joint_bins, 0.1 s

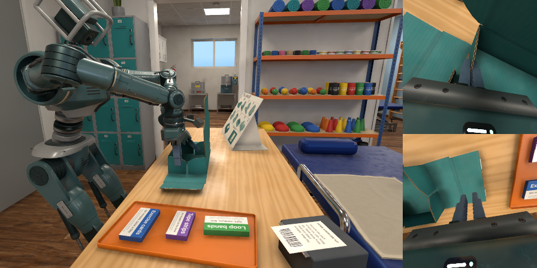R joints 100 44 -116 93 -85 68 -133, 503 -241 101, 6 1 -100, 0 -100 -1, 12. L joints 90 17 -126 99 39 -70 121, 528 97 34, 65 17 -74, 26 -97 0, 2. Torso joints 396. Base. Camera 656 -975 386, -10 96 -25, 100 10 -1

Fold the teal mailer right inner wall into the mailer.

125 135 126 130 118 120 126 20 128 128 128 128 128 128 128 8 128 128 128 128
